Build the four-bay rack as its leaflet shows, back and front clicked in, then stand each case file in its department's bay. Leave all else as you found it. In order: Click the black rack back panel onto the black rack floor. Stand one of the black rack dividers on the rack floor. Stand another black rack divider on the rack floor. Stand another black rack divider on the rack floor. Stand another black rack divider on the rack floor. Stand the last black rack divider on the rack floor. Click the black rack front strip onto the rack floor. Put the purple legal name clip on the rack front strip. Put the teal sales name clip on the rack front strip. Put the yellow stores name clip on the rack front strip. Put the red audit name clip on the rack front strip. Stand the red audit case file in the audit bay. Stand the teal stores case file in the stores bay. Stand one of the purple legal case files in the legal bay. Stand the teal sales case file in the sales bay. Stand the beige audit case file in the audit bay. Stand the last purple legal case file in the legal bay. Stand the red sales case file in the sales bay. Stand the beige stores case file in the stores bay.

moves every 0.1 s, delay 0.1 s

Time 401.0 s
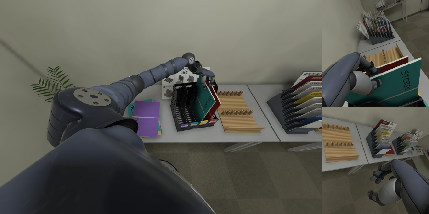C557 R649577250494600494572509569022t515528624i523565625m506565625r490540566l478539560e619550160 L573625365522594474404517480000t515463624i524447625m507447625r490457556l478458551e468594341 E543557

L499511499e498502499
L499511500e498501499
L499511501
L499512499
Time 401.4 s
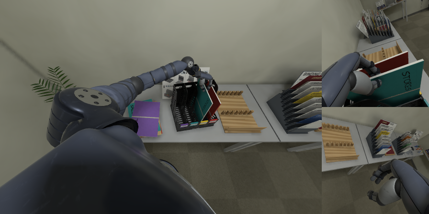C557 R649577250494600494572509569022t515528624i523565625m506565625r490540566l478539560e619550160 L573630365522594474404517480000t515462624i524448625m507446625r490457556l478458551e468595341 E543557

L499513499t503481492i498507497m498508496
L499510499t501494498i499503499m499503499
L499509497t500501500i500499500m500499500
Lt500503501i500499500m501498500
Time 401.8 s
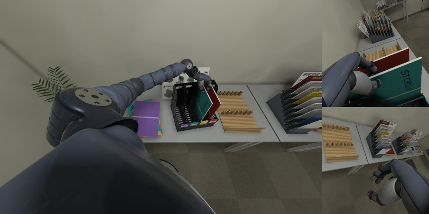C557 R649577250494600494572509569022t515528624i523565625m506565625r490540566l478539560e619550160 L573633366523594475404518480001t515462623i525446626m507445625r490457556l478458551e468596340 E543557

Lt500504500i500498499m501497499
Lt500504500i500496500m501496500
Lt500505500i499493500m500495500r500502503l500501504
Lt500502500i499495500r500502506l500501503
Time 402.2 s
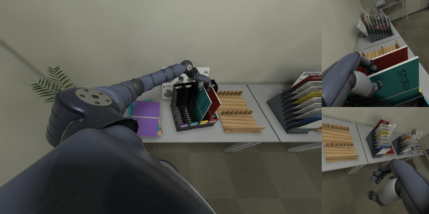C557 R649577250494600494572509569022t515528624i523565625m506565625r490540566l478539560e618550160 L573635365522594474404517480009t515467624i525443625m508442625r490457556l478458551e468597339 E543557

Li499497500m499498500r500501505l501502506
Lr500501503l500501503
Lm499500500r500500502
Lr500500502l500500502
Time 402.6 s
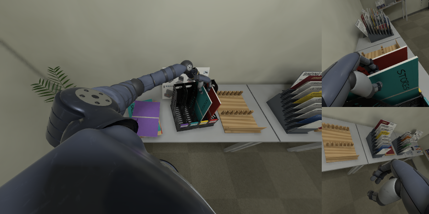C557 R649577250494600494572509569022t515528624i523565625m506565625r490540566l478539560e619550160 L573635365522594474404517480014t515468624i524439625m507439625r490459562l478461556e468597339 E543557

Lr500500503
L499498500
L500488500r500500502l501500502
L499476500t500505500i500495500m500495500r500500502
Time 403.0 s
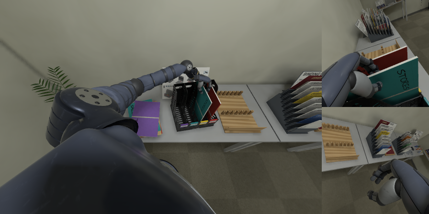C557 R649577250494600494572509569022t515528624i523565625m506565625r490540566l478539560e619550160 L573634365522594474404517480014t515468624i524439625m506439625r490459565l478461558e468597340 E543557

L496471500t500513500i500486500m500486500
L490473500500501500500t500515500i500485500m500485500
L474483502500502500500
L457496503500503500500
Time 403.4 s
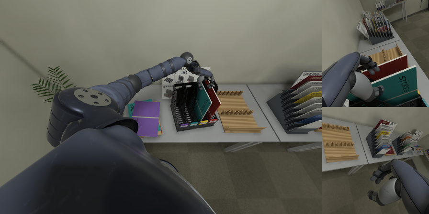C557 R649577250494600494572509569022t515528624i523565625m506565625r490540566l478539560e618550160 L569622365522594474403517481040t515480624i524426625m506426625r490459566l479461559e465593342 E543557

L444505504500503500500
L439509505499502500500
L439514506499499501500
L441519508500496503500
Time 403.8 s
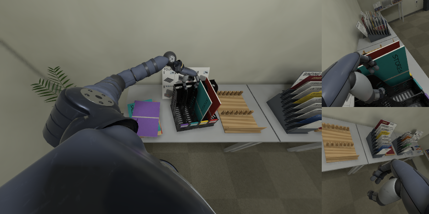C557 R649577250494600494572509569022t515528624i523565625m506565625r490540566l478539560e619550160 L545625367521594474403517483046t515484624i524423625m506423625r490459566l479461559e446592341 E543557

L445525511501492504500e454485489
L449530513501488505500
L452535516502484506500
L454538517502481507500
